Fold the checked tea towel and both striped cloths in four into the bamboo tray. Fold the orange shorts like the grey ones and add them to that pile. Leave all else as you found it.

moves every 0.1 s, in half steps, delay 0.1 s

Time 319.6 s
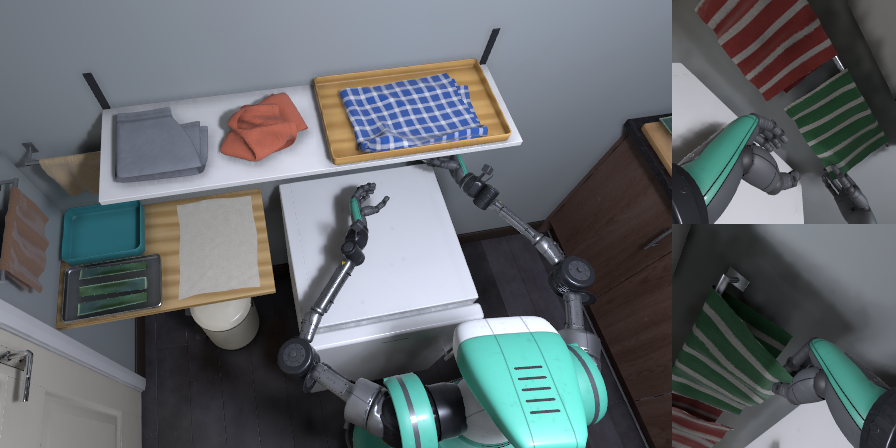C562 R586799473403503525525508597000t516535626i522549625m504551627r487547622l472549609e675795368 L544803439577505564564493423044t515483625i521423625m504423625r487423622l473420609e488808314

R503500488
R503500488
R503498488
R503498488
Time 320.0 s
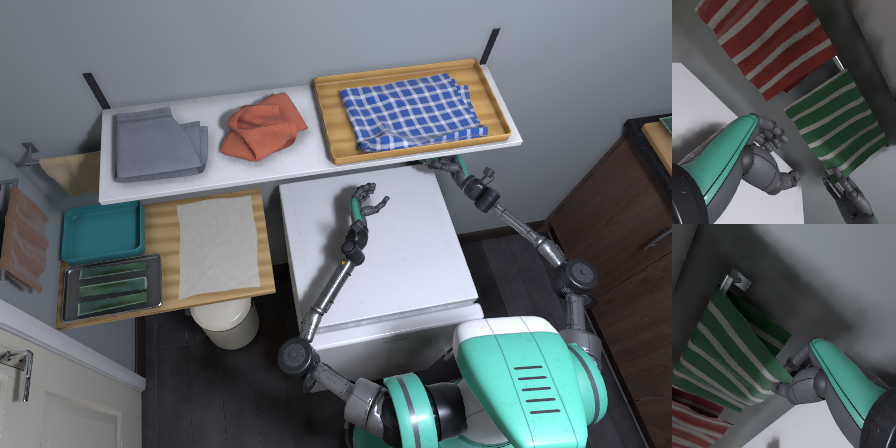C562 R587799470403503525525508597000t516535626i522549625m504551627r487547622l472549609e677797367 L544803439577505564564493423044t515483625i521423625m504423625r487423622l473420609e488808314

R503500488
R500498487
R503500488
R503498488
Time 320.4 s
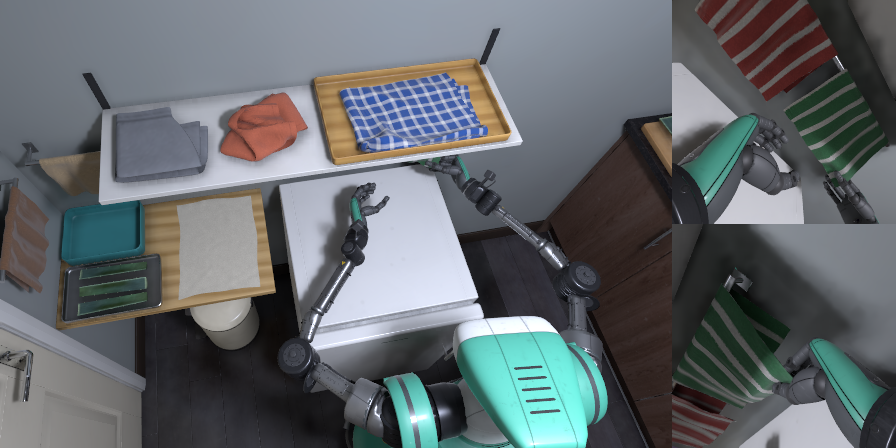C562 R587799468403503525525508597000t516535626i522549625m504551627r487547622l472549609e680799366 L544803439577505564564493423044t515483625i521423625m504423625r487423622l473420609e488808314

R503500488
R503498488
R503500488
R504498489
